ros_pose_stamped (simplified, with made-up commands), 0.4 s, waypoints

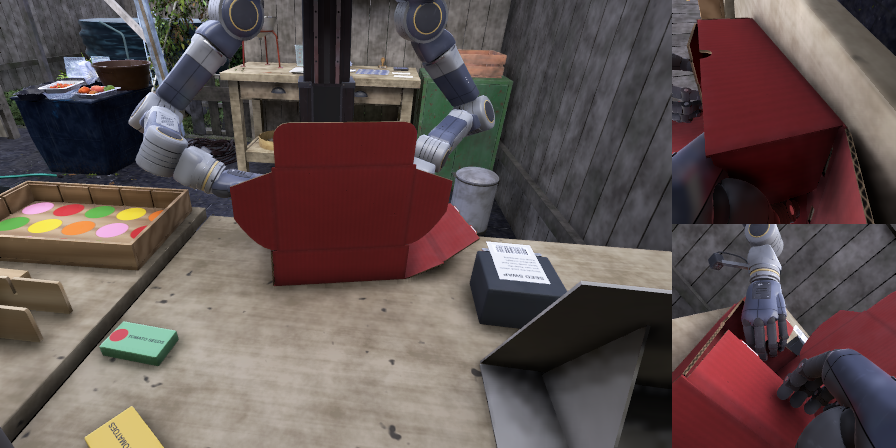R 454 -106 87, 16 41 -90, -5 91 41, 57, tips 15 10 124, 21 82 125, 4 83 125, -12 84 122, -28 86 109. L 446 113 26, 78 6 -63, -5 100 4, 0, tips 15 -43 124, 21 -55 126, 5 -53 125, -12 -51 120, -27 -50 109. Base. Camera 1078 -40 445, -87 6 -49, 5 100 2
right_pose: {position: {x: 0.4537, y: -0.1057, z: 0.0867}, orientation: {x: -0.008, y: 0.974, z: 0.211, w: 0.085}}
right_gripper: {position: 0.0575}
right_thumb: {thumb_x: 0.0151, thumb_y: 0.0103, thumb_z: 0.1243}
right_index: {index_x: 0.0210, index_y: 0.0824, index_z: 0.1255}
right_middle: {middle_x: 0.0041, middle_y: 0.0832, middle_z: 0.1253}
right_ring: {ring_x: -0.0124, ring_y: 0.0836, ring_z: 0.1215}
right_little: {little_x: -0.0275, little_y: 0.0857, little_z: 0.1091}
left_pose: {position: {x: 0.4456, y: 0.1129, z: 0.0260}, orientation: {x: -0.013, y: 0.901, z: 0.029, w: 0.432}}
left_gripper: {position: 0.0000}
left_thumb: {thumb_x: 0.0147, thumb_y: -0.0425, thumb_z: 0.1235}
left_index: {index_x: 0.0207, index_y: -0.0554, index_z: 0.1256}
left_middle: {middle_x: 0.0054, middle_y: -0.0529, middle_z: 0.1249}
left_ring: {ring_x: -0.0121, ring_y: -0.0513, ring_z: 0.1196}
left_little: {little_x: -0.0275, little_y: -0.0499, little_z: 0.1087}
base: {forward: 0.0000, left: 0.0000, turn_left: 0.000}

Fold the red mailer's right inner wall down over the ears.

right_pose: {position: {x: 0.4632, y: -0.0928, z: 0.0724}, orientation: {x: -0.006, y: 0.979, z: 0.119, w: 0.167}}
right_gripper: {position: 0.0583}
right_thumb: {thumb_x: 0.0151, thumb_y: 0.0112, thumb_z: 0.1243}
right_index: {index_x: 0.0210, index_y: 0.0832, index_z: 0.1256}
right_middle: {middle_x: 0.0039, middle_y: 0.0838, middle_z: 0.1252}
right_ring: {ring_x: -0.0124, ring_y: 0.0837, ring_z: 0.1213}
right_little: {little_x: -0.0275, little_y: 0.0849, little_z: 0.1090}
left_pose: {position: {x: 0.4449, y: 0.1136, z: 0.0194}, orientation: {x: -0.013, y: 0.902, z: 0.028, w: 0.431}}
left_gripper: {position: 0.0001}
left_thumb: {thumb_x: 0.0213, thumb_y: -0.0775, thumb_z: 0.1035}
left_index: {index_x: 0.0198, index_y: -0.0393, index_z: 0.1185}
left_middle: {middle_x: 0.0051, middle_y: -0.0419, middle_z: 0.1192}
left_ring: {ring_x: -0.0117, ring_y: -0.0486, ring_z: 0.1187}
left_little: {little_x: -0.0274, little_y: -0.0483, little_z: 0.1082}
base: {forward: -0.0002, left: -0.0004, turn_left: 0.000}
